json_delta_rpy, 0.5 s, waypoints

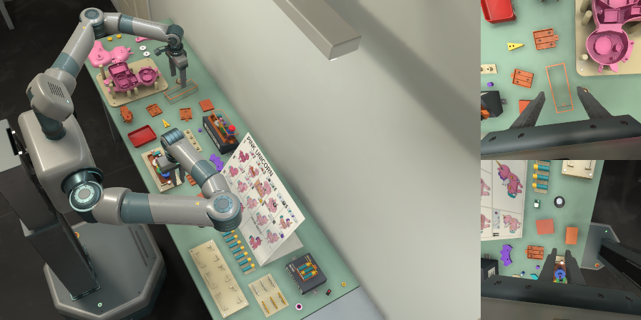R 399 -149 934, 0 1 -100, -100 0 0, 21. L 640 391 901, -1 0 -100, -10 100 0, 82. Base. Camera 101 -1072 2421, 31 49 -81, 88 -48 4

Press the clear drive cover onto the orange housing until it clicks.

{"right": {"position": {"x": 31.2, "y": -217.3, "z": 25.8}, "rotation": {"roll": -0.5, "pitch": 0.0, "yaw": 0.0}}, "left": {"position": {"x": 7.5, "y": -2.0, "z": -29.6}, "rotation": {"roll": 0.1, "pitch": -0.6, "yaw": 3.6}}}
